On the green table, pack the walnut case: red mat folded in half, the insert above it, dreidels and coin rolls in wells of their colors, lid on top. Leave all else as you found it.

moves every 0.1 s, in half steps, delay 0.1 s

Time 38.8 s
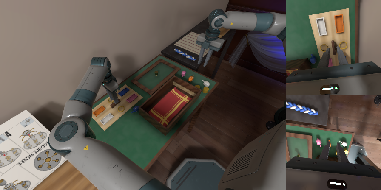C551 R581647425500600500571500430028e664588407 L443666376500600500429500571030e441595290

L501540497
L501526497
hold
hold
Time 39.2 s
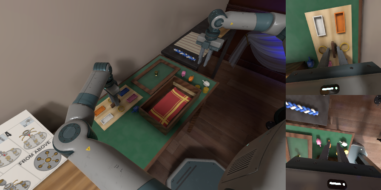C551 R581647425500600500571500430028e664588407 L443673376500600500429500571030e441599290

L499500498
hold
hold
L501498497500500500470
hold
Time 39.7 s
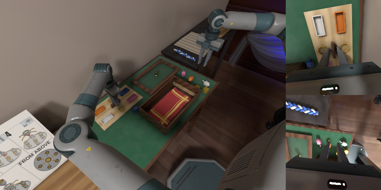C551 R581647425500600500571500430028e664588407 L443674376500600500429500571030e441600291

hold
hold
L501486497
L503466496
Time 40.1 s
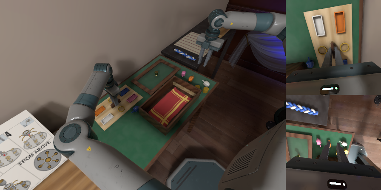C551 R581647425500600500571500430028e664588407 L443674376500600500429500571012e441600291

L510436497
L522406495e502450503
L543388495e505438504
L567386493e507436505
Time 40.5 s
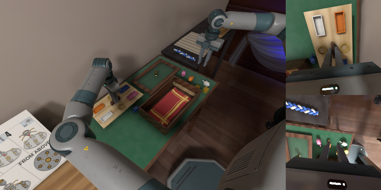C551 R581647425500600500571500430028e664588407 L445664376500600500429500570012e440596290

L593402490499500498500e512448514
L612424488498500497500e515458515
L627448486
L636468486500500496500
